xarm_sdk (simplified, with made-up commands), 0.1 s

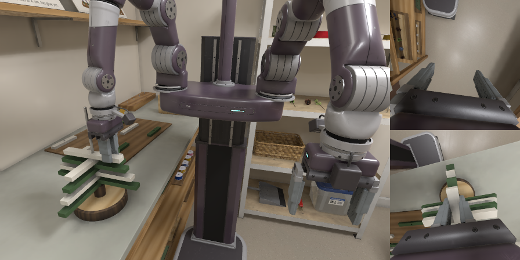R 348 -284 191, 0 1 -100, 100 -4 0, 23. L 499 246 239, 0 0 -100, 0 100 0, 94. Base. Camera 867 81 531, -90 -19 -39, -22 98 2
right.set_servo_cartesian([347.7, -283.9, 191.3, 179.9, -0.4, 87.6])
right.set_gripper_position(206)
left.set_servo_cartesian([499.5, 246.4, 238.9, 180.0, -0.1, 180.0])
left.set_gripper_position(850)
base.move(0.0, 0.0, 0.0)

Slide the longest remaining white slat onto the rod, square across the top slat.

right.set_servo_cartesian([348.0, -284.1, 187.2, 180.0, -0.4, 87.6])
right.set_gripper_position(396)
left.set_servo_cartesian([499.3, 246.4, 239.0, 179.9, -0.1, 180.0])
base.move(0.2, -0.1, 0.0)
